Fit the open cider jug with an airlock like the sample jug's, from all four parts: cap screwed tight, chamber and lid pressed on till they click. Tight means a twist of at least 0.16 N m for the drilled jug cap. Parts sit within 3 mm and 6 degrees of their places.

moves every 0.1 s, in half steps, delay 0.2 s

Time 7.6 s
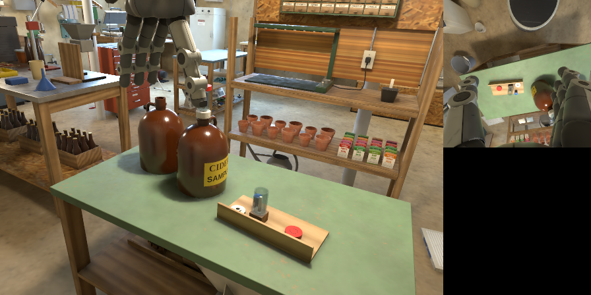C524 R476529381500600500431500572152t500408676i530590678m500590678r470590678e392420346

hold
B505500500
B518500500
B533500500
B544500500
B547500500
B541500499
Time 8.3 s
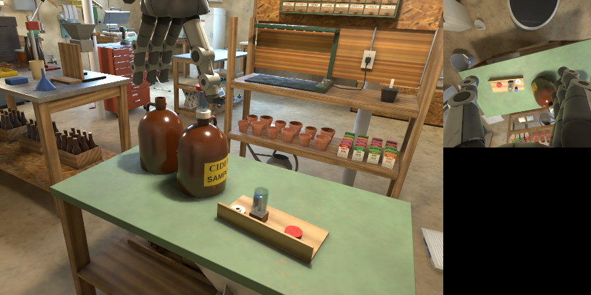C524 R483529388500600500431500572152t500408676i530590678m500590678r470590678e397420351

B528500499
B512500500
hold
hold
Ri500502499r500502499 B501500500
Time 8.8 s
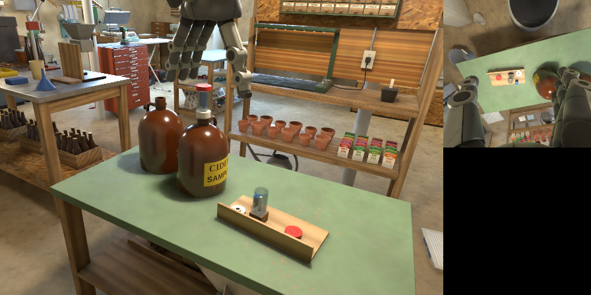C524 R495529399500600500431500572152t500408676i530590678m500590678r470590678e411420364

Ri500511495r500511495
Ri500517491r500517491
Ri500523487r500523487
Ri500521487r500521487
Ri500519487r500519487
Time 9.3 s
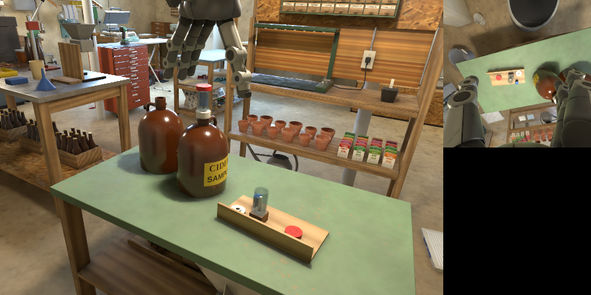C524 R495529399500600500431500572152t500408676i530602673m500590678r470602673e411420364

hold
hold
hold
R499508510500496500500i500501499r500501499
R500518521500494500500
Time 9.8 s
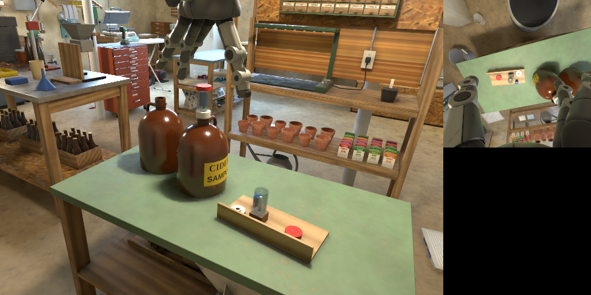C524 R494529398500600500431500572152t500407676i530624658m500590678r470624658e411420364

R501538528500490500500
R502558531500484500500
R500578533500476500500
R499588537500472500500
R499594537501468499500
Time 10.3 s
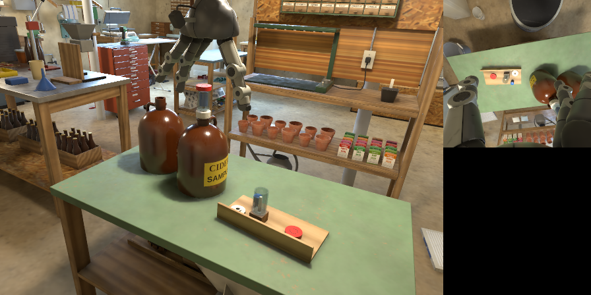C524 R495539405500600500423500564152t500407676i530624657m500590678r470624657e415422368

R500596535501464499500
R500596530501464499500
R500596530501462499500
R499596528501462499500
R500596527501462499500
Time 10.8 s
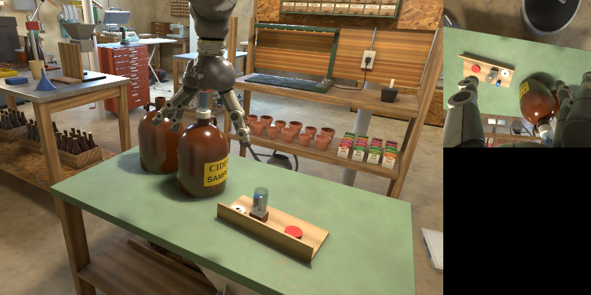C524 R494566415499600499407500536152t500407676i530624657m500590678r470624657e428431378

R501598523503464500500e548550530
R501598520503466500500
R501596517501468499500
R501592514501472499500
R500580508501478499500e544550505
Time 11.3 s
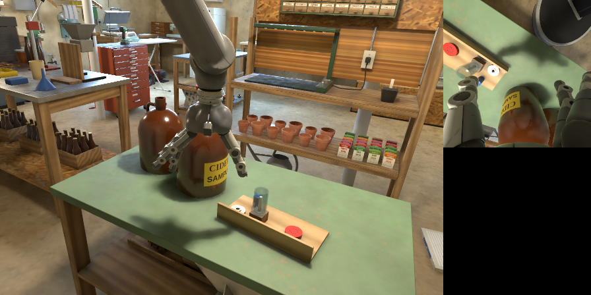C524 R494594421499600499400499502152t500407676i530624657m500590678r470624657e443445387

R500564506503484497500
R500546503501490499500
R499532501501494499500
R500516500e511510494
hold
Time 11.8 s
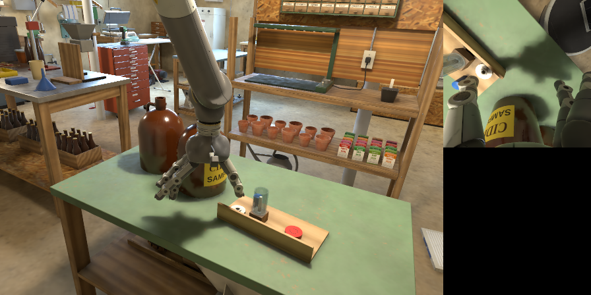C524 R494612423499600499401499485152t500407676i530624657m500590678r470624657e453459390

hold
R499500501
R499502501
R499512499
R499524499
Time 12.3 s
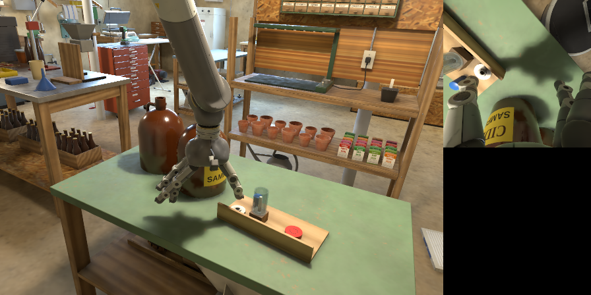C524 R494613423500600500401500485152t500407676i530624657m500590678r470624657e454460389

R499532501
R499534501
R500528500
R499520499
R499508501
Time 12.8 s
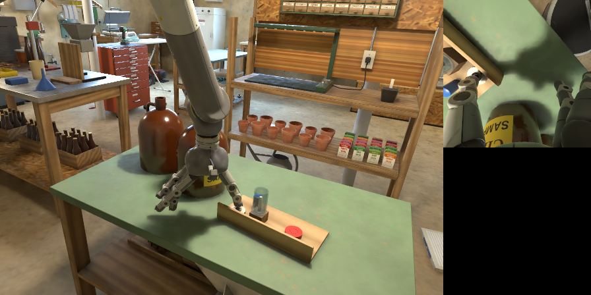C524 R494621423500600500401500485152t500407676i530624657m500590678r470624657e457465391

R494504503
R493504507
R489502509
R486502512t500502501
R485502513
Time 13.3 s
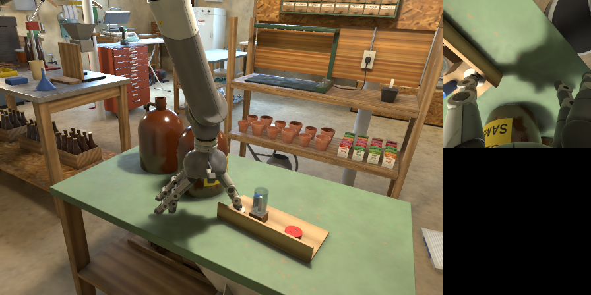C524 R493622424501600500401501485152t500406675i530624657m500590678r470624657e457467393

R486502512
R488502511t500503501
R489502509
R492500509
R496498504t500503502
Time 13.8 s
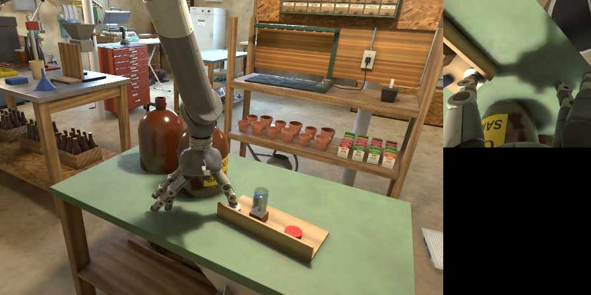C524 R490622427501600500401501485152t500406675i530624657m500590678r470624657e455466395

R499494501t500503502
R500486500
R500480500
R500474500t500499500
R500476500t500498499
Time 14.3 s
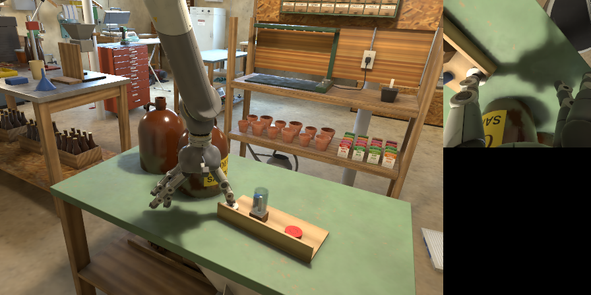C524 R489620428500600500401500485152t500409677i530624657m500590678r470624657e454465395

R500484500
hold
hold
hold
hold
R503498500t500504500m500496500
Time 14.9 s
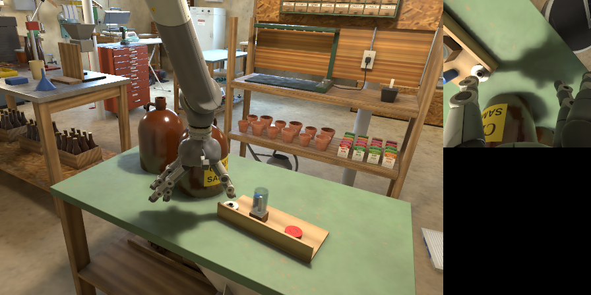C524 R489616428500600500401500485152t500407676i530624657m500590678r470624657e453462393

R506494500500502500500t500512500m500488500
R510492501500504500500
R514492502500504500500t500510499m500489499
R517494502500506500500t500508499m500490499
R519496503500508500500t500507500m500489500
R521498503500508500500t500506500m500488500
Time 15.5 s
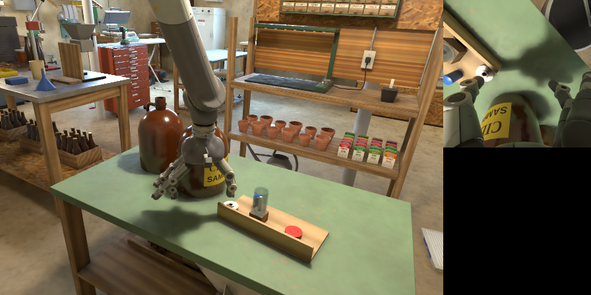C524 R492614429500600500401500487132t500420676i530624657m500576678r470624657e453461393

R526498504500508500500t500507499m500487500
R529500504500508500500t500507499m500488500
R531500504500508500500t500508499m500488500
R529502504500508500500t500508500m500488500
R529504504500506500500t500509500m500488500
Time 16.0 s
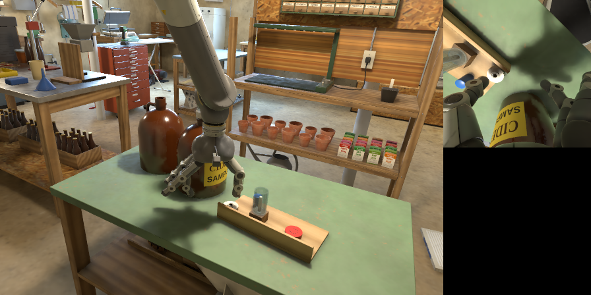C524 R498614430500600500400500495105t500430676i530624657m500558678r470624657e455464393

R529506504500506500500t500510500m500488500
R531506504t500510500m500489500e506518508
R527508503500504500500t500510500m500495500e506518508
R523508505t500510500m500496500
R520510502t500511500
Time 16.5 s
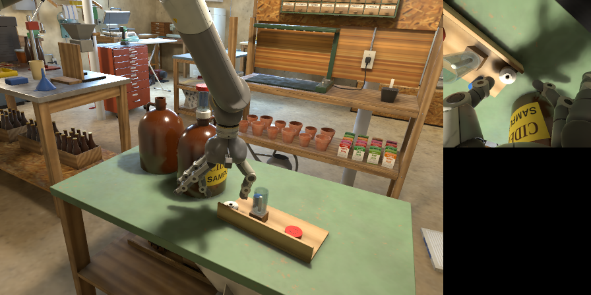C524 R507615431499600500400499501076t500442676i530624657m500541678r470624657e458469393

R519510503t500512500m500498500
R514512502t500501500m500498500
R507512501t500506499i500497502m500487497r500497502
R503506500t500503500i500500499m500499500r500500499
Rt500505500i500501499r500501499
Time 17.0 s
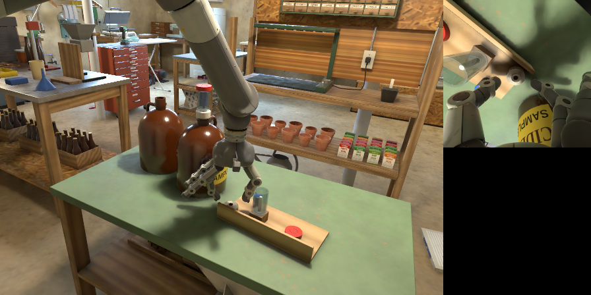C524 R511619432499600500400499502061t500454676i530624657m500538678r470624657e460474394

Rm500502501
Rt500503500m500503500
R500502500m500502500
R500510500
R500518500
R501524501
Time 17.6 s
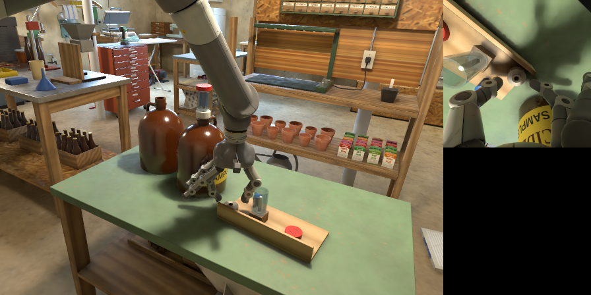C524 R512619432499600500400499502055t500459676i530625657m500537678r470625657e460475394

R500526500
R500522500
R500514500
R500506500
hold
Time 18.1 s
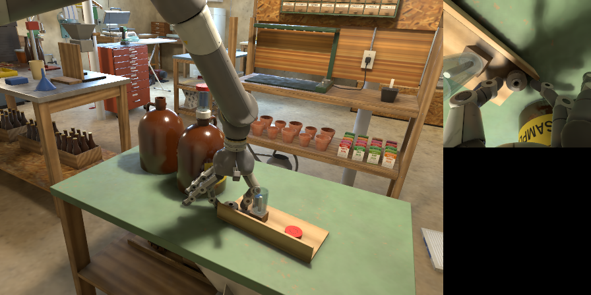C524 R512625432499600500400499502055t500459676i530625657m500538678r470625657e462479395

hold
Rt500504500m500496500
Rt500512500m500489500
Rm500489500
Rt500501500m500498500
Rt500504499i500497503m500493498r500497503
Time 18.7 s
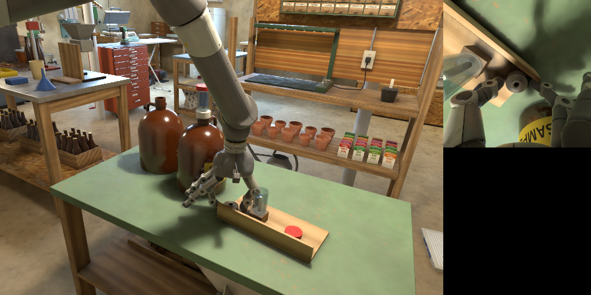C524 R512626432499600500400499502048t500462676i530625657m500534678r470625657e462480395

Rt500508497i500493506m500485495r500493506
Rt500512496i500493506m500481494r500493506
R500498500i500492506m500483495r500492506
R500494500501500499500t500513497i500492506m500482495r500492506
R500480500t500512497i500492506r500492506
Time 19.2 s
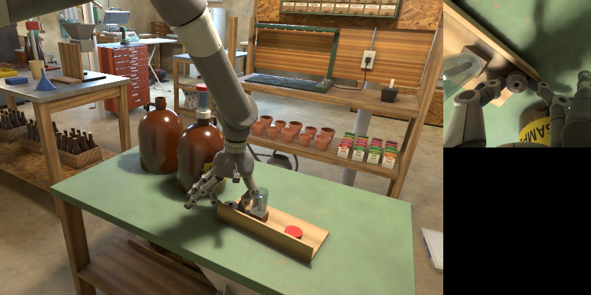C524 R512626432499600500400499502039t500467675i530619662m500529677r470619662e462480395

R500466500i500492505r500492505
R500448500i500492505r500492505
R500432500i500492505r500492505
R500414500i500492505r500492505
R499404499i500492505r500492505
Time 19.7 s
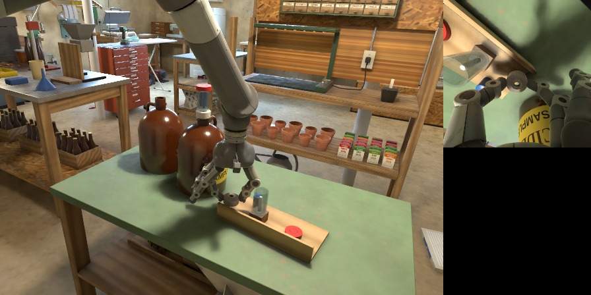C524 R512616432500600500400500502038t500468675i530607670m500529677r470607670e460474393

R499398501
R499396501e463442488
R496396504e460444491
R491398510e463448488
R485400516i500501499r500501499
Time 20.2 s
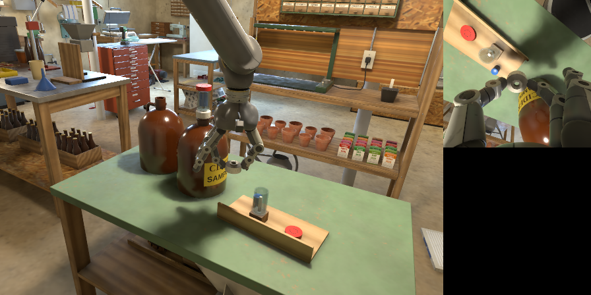C524 R512589432501600501400501502038t500468675i530598675m500529677r470598675e452456388

R476402521499498501500
R466406526499496501500
R455412529499496501500i500498500r500498500
R441422533499496501500
R431430532499496501500i500497501r500497501
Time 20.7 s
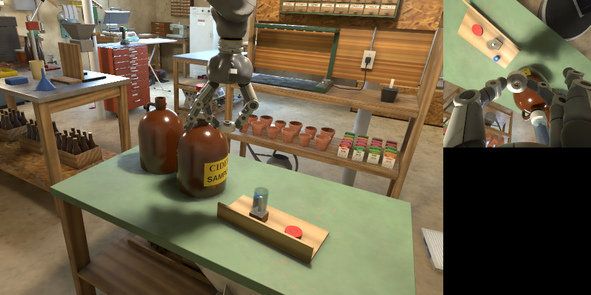C524 R505562437501600501400501500038t500468675i530599675m500529677r470599675e440442384

R422440532499496501500
R415452531499496501500
R411462536499494501500
R410468543
R416478554500496500500
